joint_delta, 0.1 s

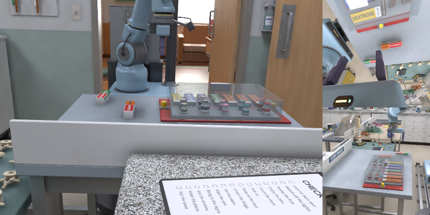R joints -58 16 -46 110 -147 -70 -67, 453 141 1059, 0 0 -100, 100 4 0, 72. Torso joints 488. Base. Camera 1495 142 1189, -95 0 -30, -1 100 3

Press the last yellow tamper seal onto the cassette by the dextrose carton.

done
